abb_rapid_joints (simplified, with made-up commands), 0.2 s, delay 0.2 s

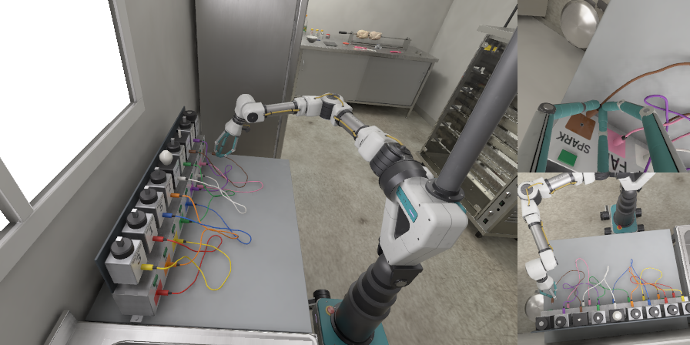R joints 111 72 -110 91 89 -61 -74, 682 -539 46, 40 4 -91, -7 100 2, 3, tips 0 -15 198, 4 1 199, -4 1 200. Torso joints 274. Base. Camera 533 520 781, -4 -79 -61, -100 -2 9
MoveAbsJ [111.5,72.2,-110.2,91.0,88.8,-61.1,-74.5], v10, fine, tool0;
g_MoveTo 2.7;
Set_thumb [0.0,-15.0,198.3];
Set_index [4.2,1.0,199.1];
Set_middle [-3.9,0.7,200.0];
Set_torso [274.2];
Set_base [0.0,0.0,0.0];

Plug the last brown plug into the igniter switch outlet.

MoveAbsJ [109.6,68.6,-108.5,83.8,94.1,-60.3,-86.2], v150, fine, tool0;
g_MoveTo 4.6;
Set_thumb [0.0,-9.3,196.5];
Set_index [-6.0,-3.9,195.1];
Set_middle [7.7,-4.4,195.5];
Set_base [0.1,0.1,0.0];
